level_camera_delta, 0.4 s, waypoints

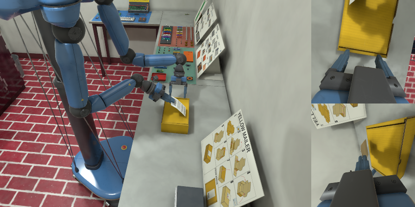R 87 802 926, 84 53 -12, -52 85 7, 0. L 135 891 1080, -6 90 -42, -99 0 13, 80. Base. Camera 1773, 0 66 75, 100 0 0

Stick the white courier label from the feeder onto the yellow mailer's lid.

R500502506500500501499 L500507501501501500501 B500500500
